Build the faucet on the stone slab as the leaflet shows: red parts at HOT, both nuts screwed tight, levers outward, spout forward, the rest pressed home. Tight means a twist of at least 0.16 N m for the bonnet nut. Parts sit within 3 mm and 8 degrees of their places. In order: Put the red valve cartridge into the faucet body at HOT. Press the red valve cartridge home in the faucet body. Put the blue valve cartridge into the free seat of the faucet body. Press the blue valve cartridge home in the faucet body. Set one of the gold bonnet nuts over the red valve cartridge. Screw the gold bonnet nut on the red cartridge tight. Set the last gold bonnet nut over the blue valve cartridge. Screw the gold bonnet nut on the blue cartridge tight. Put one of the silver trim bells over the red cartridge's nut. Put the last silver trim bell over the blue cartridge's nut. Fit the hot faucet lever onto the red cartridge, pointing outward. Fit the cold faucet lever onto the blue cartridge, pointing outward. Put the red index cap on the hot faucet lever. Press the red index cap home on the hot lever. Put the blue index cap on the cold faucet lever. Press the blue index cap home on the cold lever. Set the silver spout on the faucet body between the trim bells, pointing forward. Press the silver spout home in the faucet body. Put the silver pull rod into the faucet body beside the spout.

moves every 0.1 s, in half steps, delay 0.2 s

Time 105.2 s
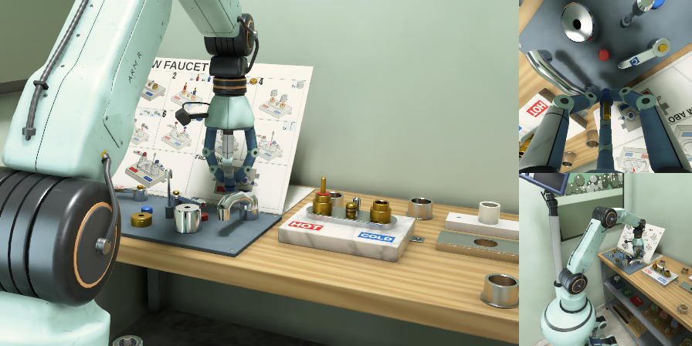C515 R491573530500600500502500600013t500487646i514507646m487508645e470483450

R612430457500480500500
R613460456500480500500
R612490457500480500500
R613516456497480499500
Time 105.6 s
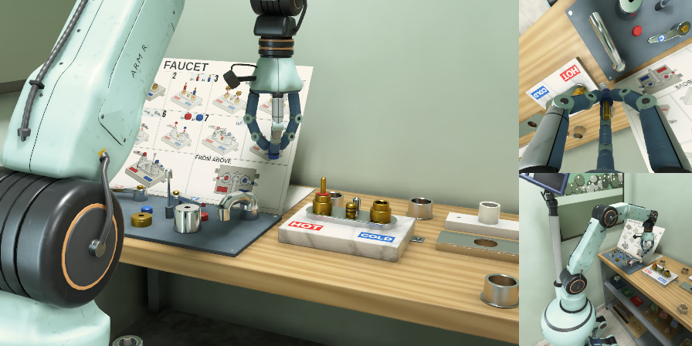C515 R514559520499600500488500599013t500487646i514507646m487508645e477480444

R615534455499480498500
R612548457500480500500
R607550457500480500500
R587540466499484498500
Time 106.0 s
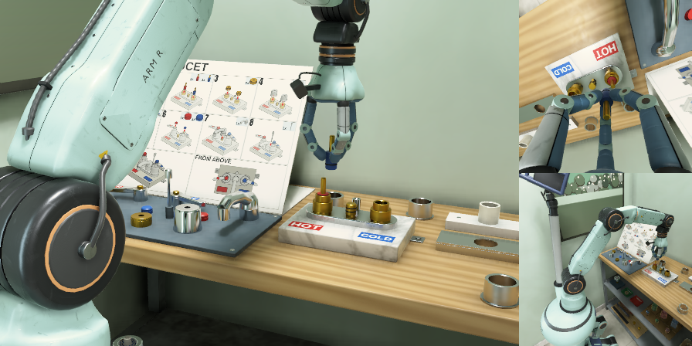C515 R538565511499600500473500596013t500487646i514507646m487508645e487485443

R561528477501490497500
R531514489501494497500
R510506494
hold
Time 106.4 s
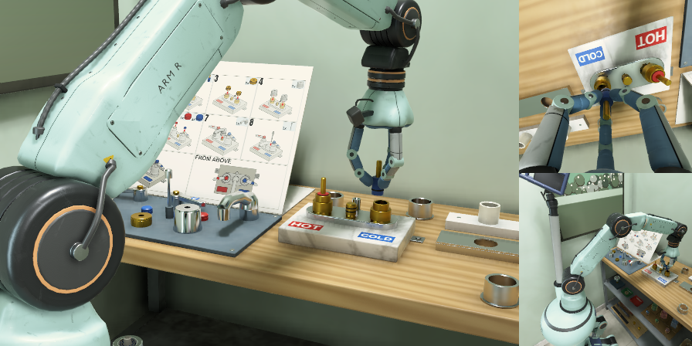C515 R553572505500600500465500594013t500487646i514507646m487508645e494490444

hold
hold
Rt500517491i477488484
hold
hold
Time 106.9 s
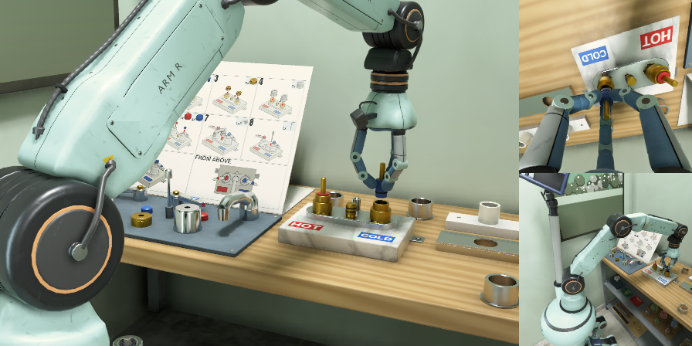C515 R553572505500600500465500594013t500487646i514507646m487508645e494490443

R501500502
R502502503
R501512502
R500520500
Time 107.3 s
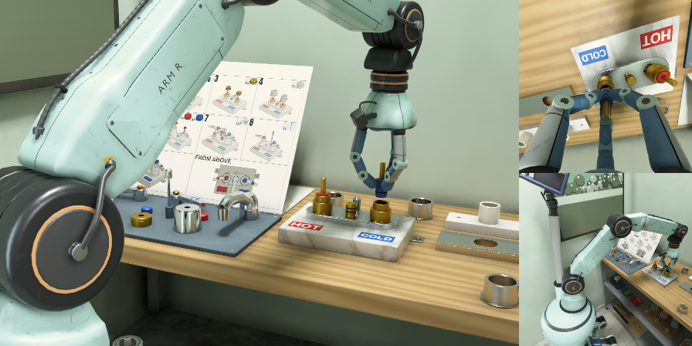C515 R553572505500600500465500594013t500487646i513507646m487508645e494490444

R500526500
R500528500
R498524501
R498516501
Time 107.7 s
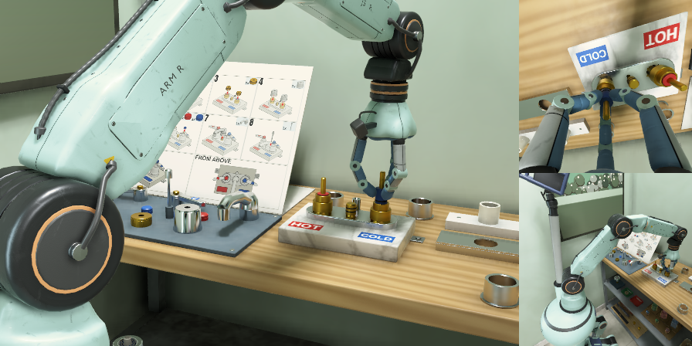C515 R553577505500600500465500594013t500487646i513507646m486508645e495491445

R498514501
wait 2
Rt500509496i488494494m511494494
Rt500501500i499500500m501500500
Rt500498500i502501500m498501500
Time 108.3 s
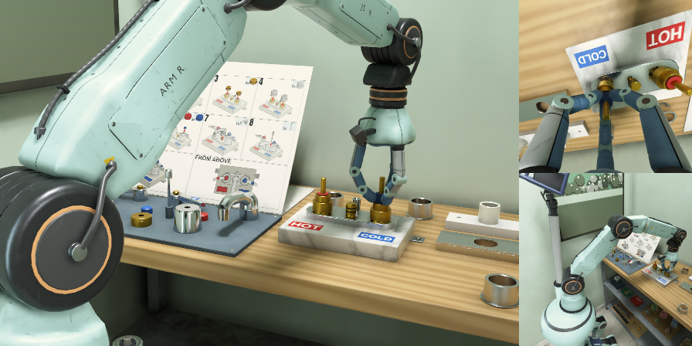C515 R553578505501600500465500594013t500486646i513507645m486507645e495491445

Rt500496500i504502500m497502500
Rt500493499i507504501m495503500
R500508500t500492499i509506502m495504500
Rt500494500i510507504m496503501
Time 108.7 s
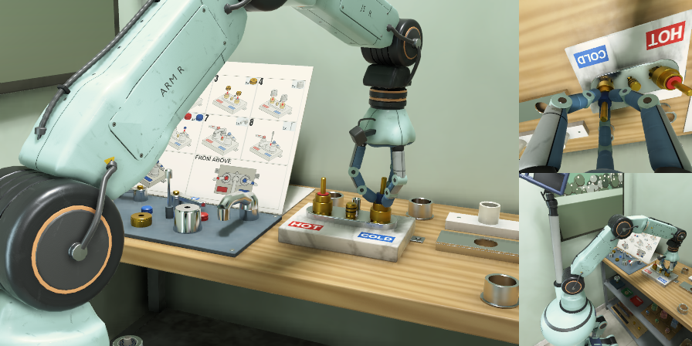C515 R553578505500600500465500594019t500482646i513507643m483509646e495491445

Rt500498501i503503502m499501501
R500492500i500500501
R501480502
R501464502
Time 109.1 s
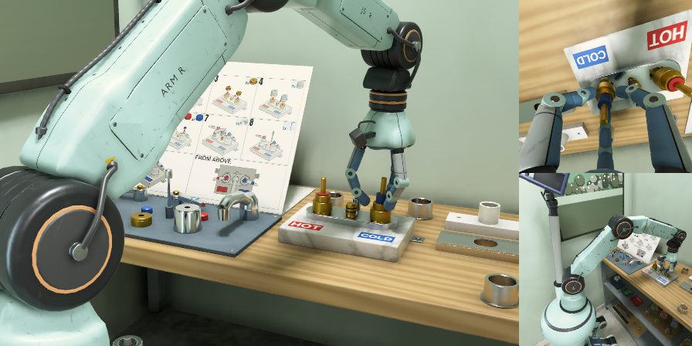C515 R553579505500600500465500594032t500476647i522512647m479512647e495491445

R502452499
R502448499
R500458500
R501472502
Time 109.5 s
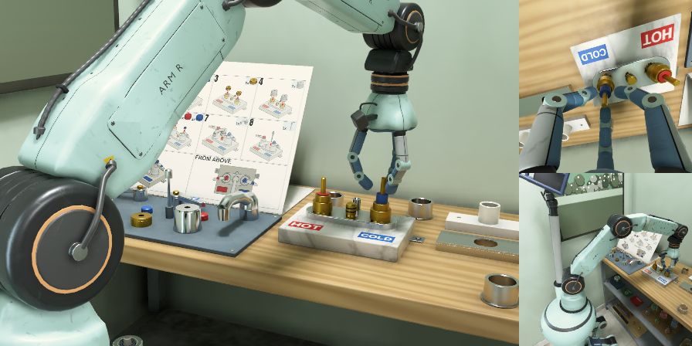C515 R553570505500600500465500594031t500477647i521512647m480511647e494490443

hold
R500498500
hold
hold
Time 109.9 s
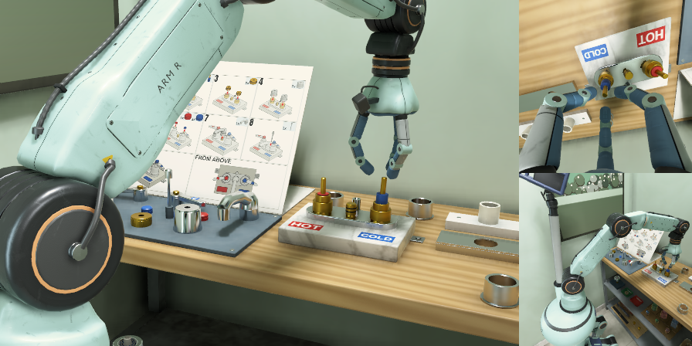C515 R553566505500600500465500594031t500477647i521512647m480511647e494489443

Rt500505500i495497500m505498500
hold
Rt500505500i495497500m505498500
Rt500505500i495497500m505497500
Rt500505500i495497500m504497500
Rt500505500i495497500m505497500
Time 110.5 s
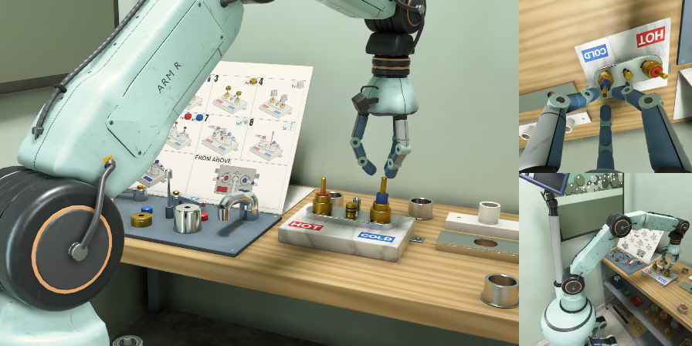C515 R553566505500600500465500594020t500482647i516509647m484509647e494489443

Rt500505500i494497500m505497500
Rt500505500i494497500m505497500
Rt500505500i494497500m505497500
Rt500505500i494497500m505497500
